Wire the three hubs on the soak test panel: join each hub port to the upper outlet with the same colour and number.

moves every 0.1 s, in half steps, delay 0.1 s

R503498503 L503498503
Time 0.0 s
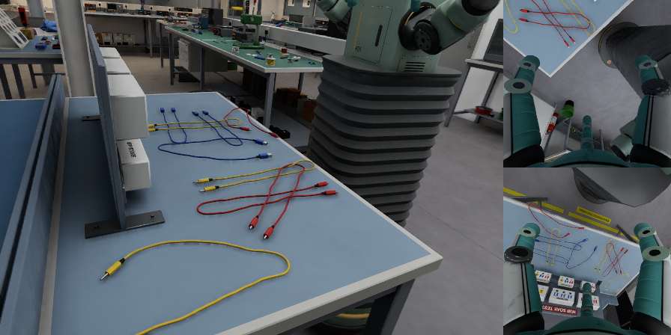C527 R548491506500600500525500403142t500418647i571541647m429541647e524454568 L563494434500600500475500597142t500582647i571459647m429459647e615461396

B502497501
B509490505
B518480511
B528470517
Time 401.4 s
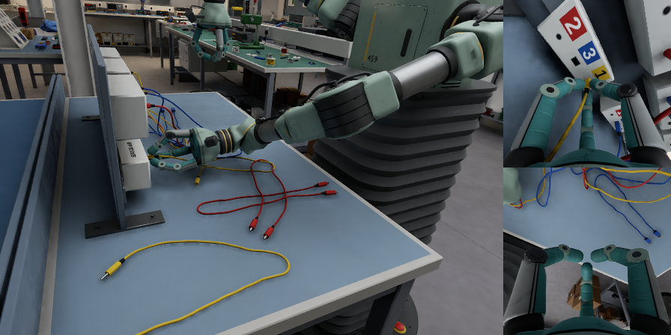C527 R476539490500600500458500591012t500485632i512507633m488507633e504470554 L451582415409512460489401496010t500514646i511493646m489493646e547540393

Rt500504500i497498500 Li506497501
Rt500500499i498499499m502499499
Rt500503498i495497496m505497496 Lt500502501
Rt500501500i498499499m502499499
Rt500504499i495497497m505497497 L508498501
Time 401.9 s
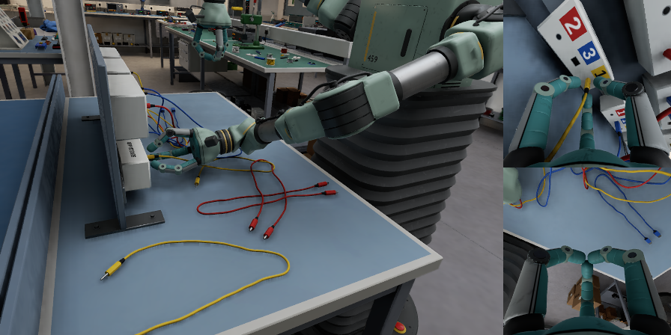C527 R476539490500600500458500591002t500490631i507504631m493504631e504470554 L451582415409511460489401496024t500520646i517490646m482490646e547540393

Rt500506497i492496495m508495495 L514498504i501500500
Rt500500501i501501501m499501501 L521496507
R503498497 L530492511
R507502483499492502500 L549484519
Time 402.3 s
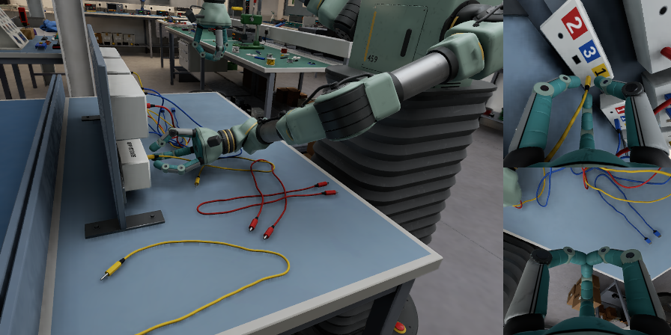C527 R476539490500600500458500591000t500491632i507503631m493504632e504470554 L453582416409511460489401496025t500521647i518490646m482490646e547541392

R511508464499484502500 L567470527
R520520428500468500500 L579440530500502500500e515498461
R526528400502454501500 L583414519499504502500e516486448
R531536378502444501500 L582406487499506502500
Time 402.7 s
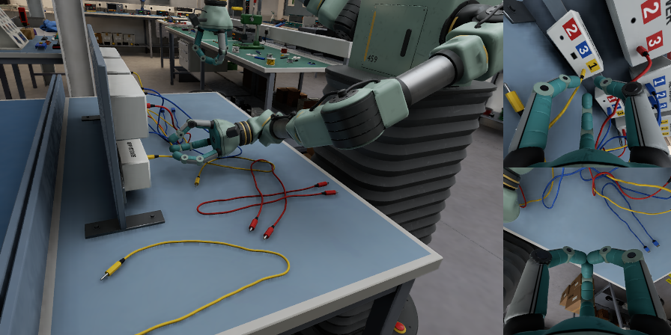C527 R478541482500600500448500585002t500491632i508504632m492505632e503471549 L464576421409512461489401496025t500521647i518490646m482490646e550543388

R532538370500440500500 L581414448499506502500
R534540371498440499500 L578426416499506502500
R534538371498438499500 L576434400499506502500e561448383
R534538371499438502500 L573440392499506502500e570438384
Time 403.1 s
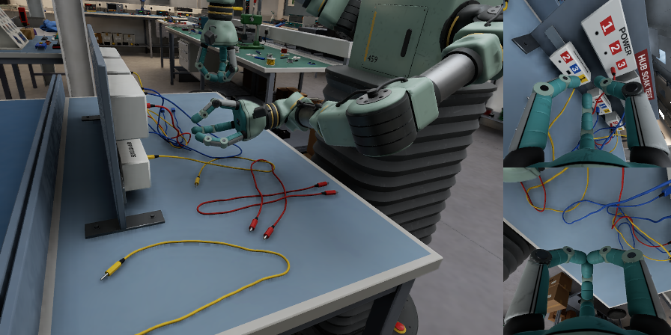C527 R483548460500600501421500561002t500491632i508504632m492505632e497472529 L478561412407511465489401496025t500521647i518490646m482490646e556538372

R531538372499438502500 L571442391499506502500e577428387
R529544373500438500500 L571444391502506501500e588426392
R518550377498440499500 L571446391500506500500e597422400
R496568394498454499500 L569446395500506500500e607422409
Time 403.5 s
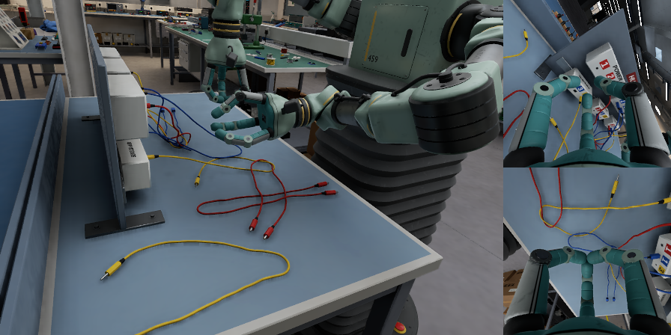C527 R488556437500600501404500527002t500491632i508504632m492505632e495477507 L490552393406511469490401497025t500521647i518490646m482490646e569527352

R470582413497472501500 L564450401499506502500e610426421
R447596440499488502500 L550458424e593442442
R435594459 L535470450e566462463
R437584475 L518482477e531476483
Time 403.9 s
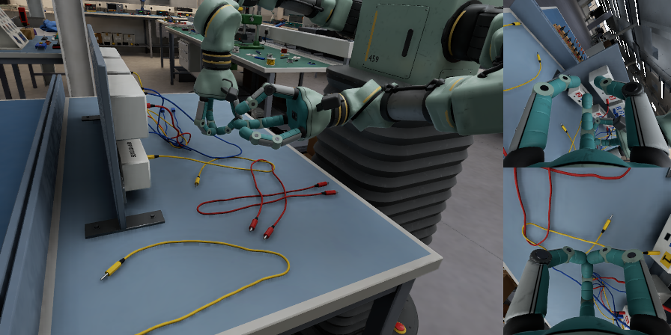C527 R483571421500600501400500510002t500491632i508504632m492505632e497488489 L501544376405510472490401497025t500521647i518490646m482490646e589514337

R446568483 Le511492494
R465546489
R479528493
R492512499
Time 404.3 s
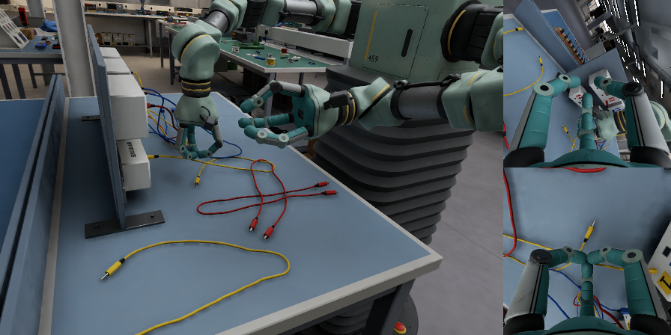C527 R474583418500600501400500510002t500491632i508504632m492505632e499501481 L502543374405510472490401497025t500521647i518490646m482490646e593512335

hold
hold
hold
hold
hold
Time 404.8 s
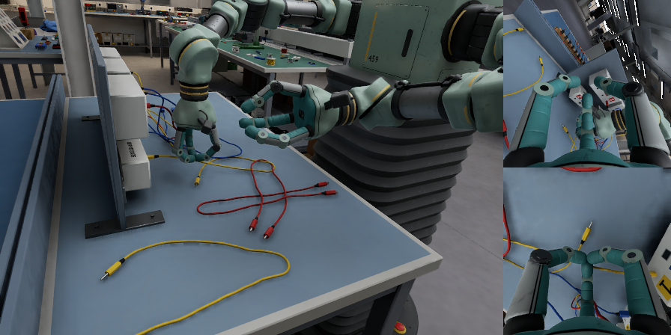C527 R473584417500600500400500510002t500491632i508504632m492505632e499502479 L502542374405510472490401497025t500521647i518490646m482490646e593512335

hold
R500498504 L499498506
R499498506
hold
hold
